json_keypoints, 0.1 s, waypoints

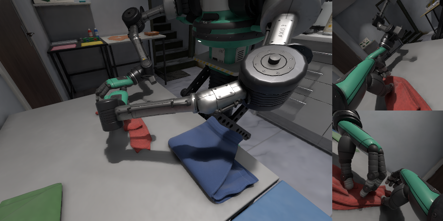R 533 -52 175, 57 6 -82, 81 8 57, 37, tips 15 22 124, 21 74 125, 4 74 125, -13 75 122, -27 77 110. L 479 23 172, -12 -48 -87, 21 84 -50, 25, tips 15 -27 124, 21 -67 126, 4 -67 125, -13 -68 122, -27 -69 110. Base. Camera 540 515 487, -34 -75 -57, -89 45 -5
{"right": {"points": [464.2, -59.1, 272.9, 509.3, -54.2, 158.2, 555.9, -49.4, 191.0], "thumb": [14.8, 22.1, 123.9], "index": [20.8, 74.2, 125.3], "middle": [4.0, 74.3, 125.4], "ring": [-12.7, 75.0, 121.8], "little": [-27.2, 76.5, 109.6]}, "left": {"points": [493.0, 80.9, 275.8, 483.6, 41.7, 160.6, 474.2, 4.1, 182.8], "thumb": [15.3, -27.3, 124.4], "index": [20.8, -67.0, 125.8], "middle": [3.9, -67.1, 125.1], "ring": [-12.7, -67.7, 122.0], "little": [-27.1, -69.3, 109.6]}, "base": [0.0, 0.0, 0.000]}

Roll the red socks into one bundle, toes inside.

{"right": {"points": [464.3, -58.7, 269.7, 506.9, -54.5, 153.3, 558.3, -49.7, 189.3], "thumb": [15.7, 15.9, 124.5], "index": [20.8, 74.2, 125.2], "middle": [4.0, 74.9, 125.4], "ring": [-12.9, 75.1, 121.8], "little": [-27.1, 76.7, 109.6]}, "left": {"points": [493.1, 80.8, 274.5, 483.9, 42.1, 159.0, 474.2, 3.6, 181.7], "thumb": [15.3, -26.4, 124.6], "index": [20.8, -67.1, 125.9], "middle": [4.0, -66.8, 125.5], "ring": [-12.7, -67.9, 122.0], "little": [-27.1, -69.4, 109.6]}, "base": [0.3, -0.3, 0.001]}
